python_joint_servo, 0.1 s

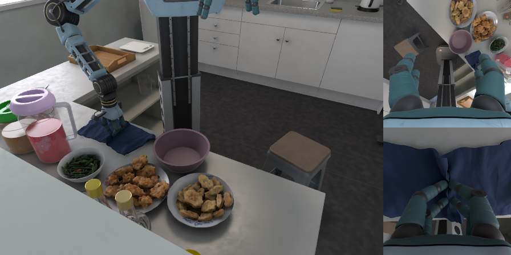R joints -33 58 -24 106 -146 50 -7, 202 -353 16, 1 0 -100, -74 -67 -1, 0, tips 19 -6 132, 19 10 132, -19 13 131, -19 -4 131. L joints 115 7 -95 67 -67 98 -30, 494 -5 535, 0 0 -100, 0 -100 0, 112, tips 19 66 131, 19 -66 131, -19 -66 131, -19 66 131. Torso joints 902. Camera 1120 -270 678, -77 21 -60, 27 96 -1
right.servo_j([-0.578, 1.020, -0.413, 1.850, -2.553, 0.873, -0.128])
right.gripper.move(0.000)
right.move_thumb(0.019, -0.006, 0.132)
right.move_index(0.019, 0.010, 0.132)
right.move_middle(-0.019, 0.013, 0.131)
right.move_ring(-0.019, -0.004, 0.131)
left.servo_j([2.002, 0.126, -1.659, 1.166, -1.164, 1.710, -0.521])
left.gripper.move(0.112)
left.move_thumb(0.019, 0.066, 0.131)
left.move_index(0.019, -0.066, 0.131)
left.move_middle(-0.019, -0.066, 0.131)
left.move_ring(-0.019, 0.066, 0.131)
torso.move(0.902)

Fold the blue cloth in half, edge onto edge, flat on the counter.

right.servo_j([-0.572, 1.015, -0.418, 1.841, -2.547, 0.873, -0.136])
right.move_thumb(0.019, 0.021, 0.114)
right.move_index(0.019, -0.029, 0.102)
right.move_middle(-0.019, -0.024, 0.106)
right.move_ring(-0.019, 0.031, 0.102)
left.servo_j([2.002, 0.124, -1.659, 1.163, -1.164, 1.711, -0.521])
